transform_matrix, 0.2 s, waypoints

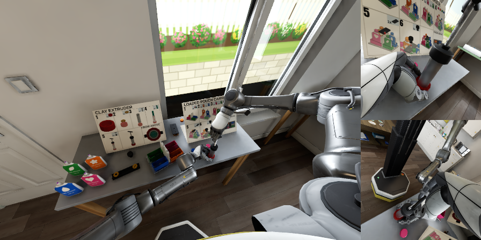R 497 -314 203, 0 0 -100, -57 82 0, 16, tips 15 27 134, 17 72 135, 7 46 78, -11 44 70. L 501 -312 16, -21 -79 -57, -97 26 0, 26, tips 13 -19 134, 17 -75 136, 7 -48 68, -11 -47 60. Camera 136 -22 742, 70 -16 -69, -22 -98 0
right matrix: -0.824 -0.566 0.001 0.497 -0.566 0.824 0.000 -0.314 -0.001 0.000 -1.000 0.203; gripper: 0.016; thumb: 0.015 0.027 0.134; index: 0.017 0.072 0.135; middle: 0.007 0.046 0.078; ring: -0.011 0.044 0.070
left matrix: -0.146 -0.966 -0.212 0.501 -0.550 0.258 -0.795 -0.312 0.823 0.000 -0.569 0.016; gripper: 0.026; thumb: 0.013 -0.019 0.134; index: 0.017 -0.075 0.136; middle: 0.007 -0.048 0.068; ring: -0.011 -0.047 0.060

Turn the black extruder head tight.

right matrix: -0.772 -0.636 0.000 0.497 -0.636 0.772 0.001 -0.314 0.000 0.001 -1.000 0.209; gripper: 0.034; thumb: 0.013 0.013 0.134; index: 0.016 0.088 0.135; middle: 0.006 0.047 0.080; ring: -0.011 0.044 0.071
left matrix: -0.143 -0.968 -0.207 0.501 -0.550 0.251 -0.797 -0.312 0.823 0.000 -0.568 0.017; gripper: 0.011; thumb: 0.009 -0.039 0.130; index: 0.019 -0.055 0.130; middle: 0.007 -0.048 0.067
